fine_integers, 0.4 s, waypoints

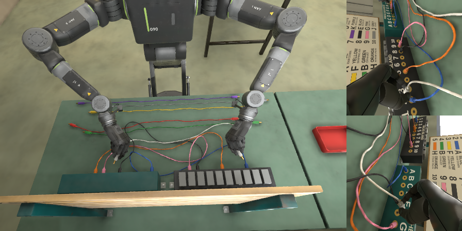R 597 -214 91, 65 -32 -69, 45 89 1, 0, tips 13 36 124, 16 58 125, 6 45 63, -10 43 56, -22 42 51. L 605 293 90, 67 26 -69, -38 92 -2, 2, tips 14 -35 124, 16 -58 125, 7 -45 62, -10 -43 56, -22 -42 51. Base. Camera 832 32 809, -50 -1 -87, 4 100 -3
59729,-21419,9145,5459,22738,-2158,24,1287,3645,12373,1619,5849,12497,642,4488,6300,-989,4294,5587,-2170,4178,5078,60464,29308,9000,-4659,22954,1746,189,1441,-3491,12401,1587,-5823,12533,677,-4536,6225,-1030,-4293,5559,-2219,-4219,5078,0,0,0

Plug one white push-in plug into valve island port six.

61636,-18836,8871,2026,23247,-634,45,1860,5871,11462,1975,3687,11587,639,4494,6299,-1028,4252,5591,-2132,4178,5077,62144,22169,8710,-1527,23318,443,0,1658,-4625,12031,1806,-4717,12151,674,-4540,6219,-1066,-4234,5600,-2158,-4175,5087,10,-2,2
